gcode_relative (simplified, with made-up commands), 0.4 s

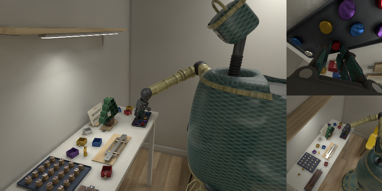R 664 -466 36, 35 -22 -91, 53 85 0, 25. Base. Camera 106 846 722, 35 -87 -34, -92 -38 3

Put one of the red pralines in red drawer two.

G91 G1 X4.5 Y-1.6 Z30.3 A0.0 B0.0 C0.0 S22.7
